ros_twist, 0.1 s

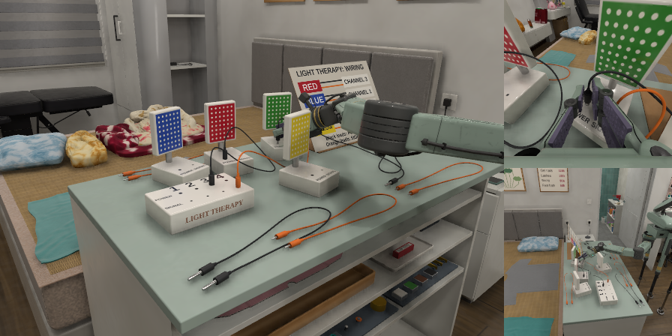R 959 92 929, 88 21 -43, 24 -97 2, 13. Base. Camera 51 897 1272, 74 -57 -36, -61 -80 1

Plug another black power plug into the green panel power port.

twist: {linear: {x: 0.000, y: 0.001, z: -0.037}, angular: {x: 0.00, y: 0.00, z: 0.00}}
gripper: {position: 0.000}
cmd_vel: {linear: {x: 0.000, y: 0.000}, angular: {z: 0.00}}
